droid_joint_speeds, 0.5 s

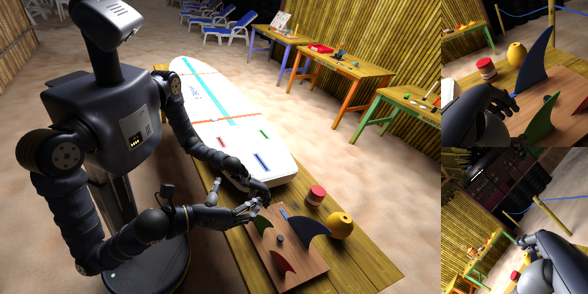R joints 13 13 -2 132 -127 62 -111, 488 -69 453, 15 98 -10, 99 -15 -1, 96, tips 15 -12 123, 21 106 124, 4 106 125, -13 107 122, -28 104 102. L joints 10 13 -23 108 -11 -75 69, 554 152 144, 28 -27 -92, -81 -58 -7, 37, tips 15 -21 124, 21 -73 125, 4 -73 125, -12 -74 122, -28 -76 109. Torso joints 783. Base. Camera 555 -428 895, -25 73 -64, 91 40 9

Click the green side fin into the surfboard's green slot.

[0.00, 0.00, 0.00, 0.00, 0.00, 0.00, 0.00, 0.00, 0.000, 0.000, 0.000, 0.000, 0.000, 0.000, 0.000, 0.000, 0.000, 0.000, 0.000, 0.000, 0.000, 0.000, 0.000, 0.07, 0.00, -0.19, -0.39, -0.10, 0.28, 0.26, 0.79, 0.000, -0.011, 0.001, 0.000, 0.008, 0.001, 0.000, 0.008, -0.001, 0.000, 0.014, 0.000, 0.002, 0.013, 0.000, 0.001, 0.000, 0.000, 0.000]
